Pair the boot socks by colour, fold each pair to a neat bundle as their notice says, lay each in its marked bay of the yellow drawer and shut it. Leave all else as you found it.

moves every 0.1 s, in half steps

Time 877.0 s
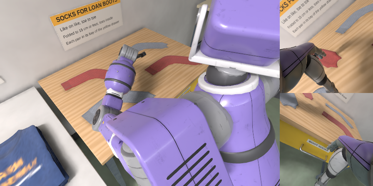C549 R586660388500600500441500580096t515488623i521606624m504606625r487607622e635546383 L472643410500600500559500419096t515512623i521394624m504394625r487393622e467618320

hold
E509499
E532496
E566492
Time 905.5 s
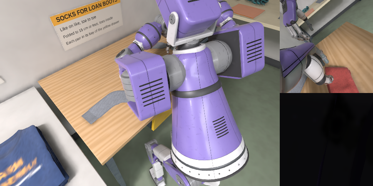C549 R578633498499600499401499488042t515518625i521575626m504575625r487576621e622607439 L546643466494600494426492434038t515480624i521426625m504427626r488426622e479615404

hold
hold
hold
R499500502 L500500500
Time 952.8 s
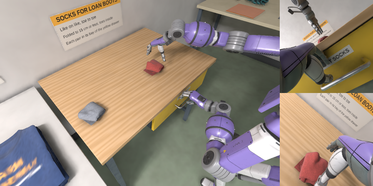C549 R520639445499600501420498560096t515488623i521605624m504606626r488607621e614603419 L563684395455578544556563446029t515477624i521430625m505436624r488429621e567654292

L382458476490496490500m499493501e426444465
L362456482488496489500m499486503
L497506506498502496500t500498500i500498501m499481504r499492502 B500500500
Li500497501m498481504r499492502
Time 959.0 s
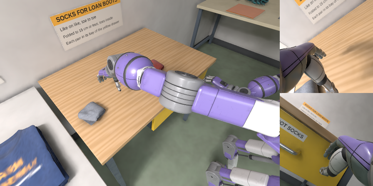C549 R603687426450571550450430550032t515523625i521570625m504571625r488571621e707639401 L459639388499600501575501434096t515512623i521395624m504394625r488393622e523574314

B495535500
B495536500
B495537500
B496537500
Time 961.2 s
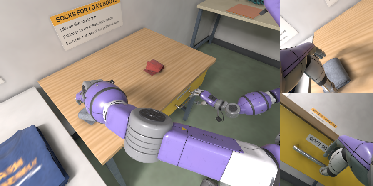C549 R578691402450571550450429550032t515523625i521570625m504571625r488571621e682642373 L436649359499600501582501443096t515512623i521395624m504394625r488393622e501579288

R482530519e474518498 L499550501500494503500e500538506
R483526517t500504500i500498500m500497500r500498500 L500546500e500538506
R490516513500502500500t500506500i500495500m500495500r500495500 L500544500
R497506506t500506500m500495500 L499540499
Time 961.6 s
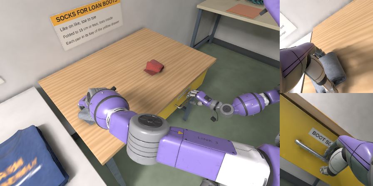C549 R575696405450571550450429550027t515526625i521568625m504568625r488568621e678645373 L436659359498600501583502445096t515512623i521395624m504394625r488393622e501587289

R500502500t500506500i500495500m500495500r500495500 L500522500
Rt500505500i500495500m500495500r500495500
Rt500505500i500495500m500495500r500495500 L501504499
Rt500505500i500495500m500494500r500495500 Lt501498501i500503501m500503500r500503500
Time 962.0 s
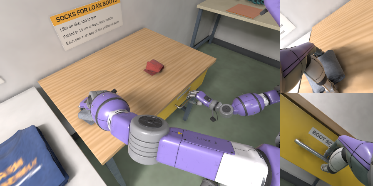C549 R575697405451571551450429550014t515533625i521562625m504562626r488563622e677645373 L436661359498600501583503445096t515512623i521395624m504393625r488393622e502589290

Rt500506500i500495500m500494500r500501500 Lt500492501i500509501m500509500r500508500
Rt500506500i500495500m500494500r500501500 Lt500488501i500512500m500512500r500511500
Rt500506500i500499500m500500499 Lt500486501i500511499m500513500r500510499
Rt500502499i500498499m500498499r500499500 Li500510499m500513500r500511500
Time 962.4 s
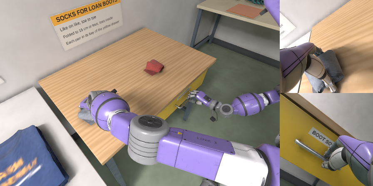C549 R575697405451571551450429550004t515540625i521559626m504558626r488563622e677645373 L436661359498600501583503445083t514503623i521408625m504403625r488405622e502589290

Rt500505497i500495498m500496498 Li500512500m500513500r500511500
Rt501510496i499491497m500494498r500498499 Li500514500m500512500r500512500
Rt501512495i499490497m501493497r500497499 Lt501492499i500513500m500512500r500512500
L497506500500500500500t501487500i500512500m500512500r500512500
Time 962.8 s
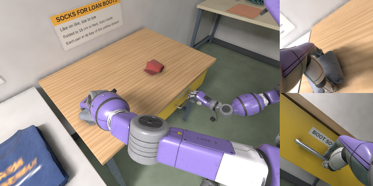C549 R575697405451571551450429550000t515542624i521557625m504557626r488562621e677645373 L436661359498600501583502445066t514501624i521422625m504419625r488419622e502589290

L500506500t501486500i500511500m500512500r500512500
Lt501486500i500511500m500511500r500512500
Rm500496498 Lt501486500i500510500m500511500r500511500
Lt500486500i500505500m500505500r500506500
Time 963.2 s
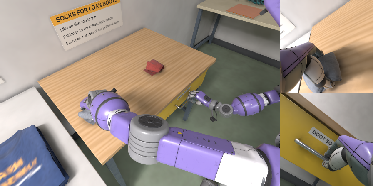C549 R575697405451571551450429550000t515542623i521557625m504556625r488561621e677645373 L436661359498600501583502445040t515489624i521434626m504434625r488435622e502589290

Lt500487500i500505500m500505500r500503500
Lt500487500
Lt500486500
Lt501486500
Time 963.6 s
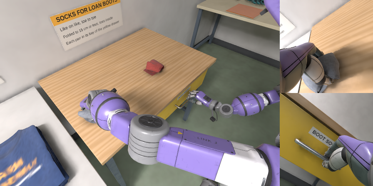C549 R575697405451571551450429550000t515542623i521557625m504556625r488561621e677645373 L436661359499600501583501445029t514482625i521437626m504438625r488437622e502589290

Lt501494499i500504499m500502500r500504500
Lt501488498i500509498m500505499r500509500
Lt502483496i500512497m500507498
R504498496 Lt502481496r500506499
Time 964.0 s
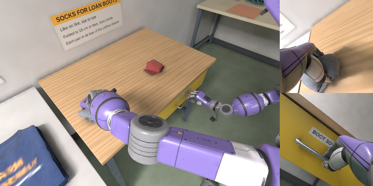C549 R575697405451571551450429550000t515542623i521557625m504556625r488561621e677645373 L436661359499600501583501445018t515476624i521444625m504442625r488445622e502589290

R518498481 Li499507498
R535498464t501509497 Li499506498m501503499r500502500
R550498445 Lr500502500
R558498436 Lt501490498m500503500r500502500
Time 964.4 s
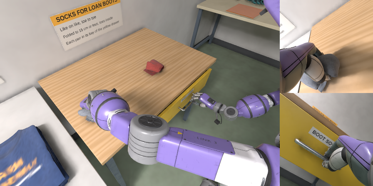C549 R581697399451571551450430551000t516542623i521557626m504556625r488561622e682643371 L436661359499600501583502445011t515471623i521445624m504444624r488447622e502589290

R564498431e545478485 Lt500492499i500505499m500502500r500502500
R568498429 Lt500494499i500504499r500502500
R568498429 Lt500495500i500504500m500502500r500502500
R566498428 Lt500497500i500503500
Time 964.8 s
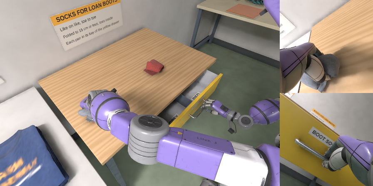C549 R595697385451571550450430551000t516542624i521557625m504556625r488561621e691639367 L436661359498600501583502445012t515471624i521445625m504445625r488449622e502589290

R568500426 Lr500502499
R568498426 L500504497m500502500r500503499
R564498431 L500480497t500497500
R557498441 L500448497
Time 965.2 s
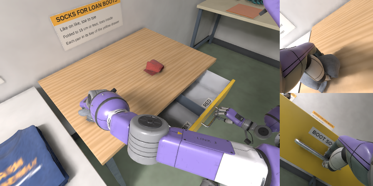C549 R607697372451571550450430551000t515542624i521557625m504556625r488561621e698635362 L436661359499600501583502445013t515473625i521445626m504445625r487451622e501588289

R547498451e514488488 L500418500
R539500457t500508497i500494498m500497499 L501406501i500504499r500501500
R524500475t500503499i500498499m500499499 L500398500
Rt500499500i500501500m500501500r500501500 L500402500e501450490
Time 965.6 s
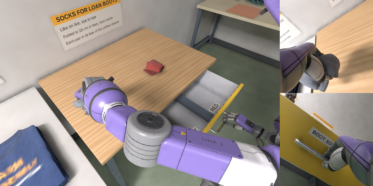C549 R617697363451571551450429551000t515541624i521556625m504555625r488560621e701633359 L436641359498600501583502445014t515474625i521445626m504445626r487452622e501578286

Rt500499500i500502500m500502500r500502500 L500438500r500501500e506466497
Rt500498500i500502500m500502500r500503500 L500476500
Rt500498500i500503500m500503500r500503500
R500498500t500494500i500505500m500506500r500506500
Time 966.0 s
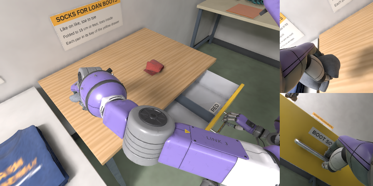C549 R617697362451571551450429550004t515539624i521559625m504558625r488563621e701633359 L436633359498600501583502445014t515474625i521445626m504445626r487452622e501574285

Rt500488500i500510500m500510500r500510500
R500500500t500487500i500510500m500510500r500510500
Rr500505500
Rt500495500r500500501
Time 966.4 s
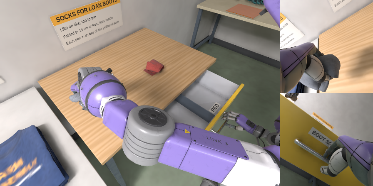C549 R617697362451571551450429550029t515526624i521570625m504569625r488574621e701633359 L436633359498600501583502445014t515474625i521445626m504445626r487452622e501574285

Rr500497500
R507490496 L520500500500502500500
R520468488 L564502497500504500500e491484455
R534444485506500506500t500494500i500505500m500505500r500505500 L598502496500506500500e492474442
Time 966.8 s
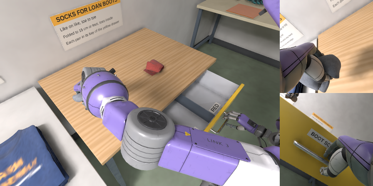C549 R618695362451571551450429550031t515524624i521571625m504570625r488571621e702631360 L439633359498600501583502444014t515474625i521445626m504445626r487452622e500572281

R539428491516500515500t500489500i500510500m500511500r500510500 L612502496500506500500
R540418502523500522500t500487500i500512500m500513500r500513500 L612502496499506499500
R533410512525500524500 L609506496500506497500e498492468
R519404521525500524500 L609506496500506497500e498498473
